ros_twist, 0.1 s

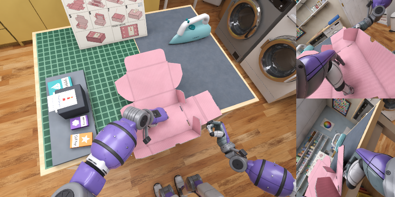R 335 -132 16, 71 71 3, 70 -69 -17, 0, tips 21 44 80, 17 47 124, 6 44 74, -10 40 66. L 395 86 16, 1 0 -100, -19 98 0, 51, tips 13 -1 124, 13 -92 125, 6 -44 73, -10 -41 65. Base. Camera 222 236 719, 40 -19 -90, -32 -95 6

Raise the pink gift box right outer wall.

right_twist: {linear: {x: 0.020, y: 0.013, z: 0.047}, angular: {x: -0.45, y: 0.18, z: 0.79}}
right_gripper: {position: 0.000}
right_thumb: {thumb_x: 0.000, thumb_y: 0.000, thumb_z: 0.000}
right_index: {index_x: 0.000, index_y: 0.000, index_z: 0.000}
right_middle: {middle_x: 0.000, middle_y: 0.000, middle_z: 0.000}
right_ring: {ring_x: 0.000, ring_y: 0.000, ring_z: 0.000}
left_twist: {linear: {x: 0.000, y: 0.000, z: 0.000}, angular: {x: 0.00, y: 0.00, z: 0.00}}
left_gripper: {position: 0.051}
left_thumb: {thumb_x: 0.000, thumb_y: 0.000, thumb_z: 0.000}
left_index: {index_x: 0.000, index_y: 0.000, index_z: 0.000}
left_middle: {middle_x: 0.000, middle_y: 0.000, middle_z: 0.000}
left_ring: {ring_x: 0.000, ring_y: 0.000, ring_z: 0.000}
cmd_vel: {linear: {x: 0.000, y: 0.000}, angular: {z: 0.00}}
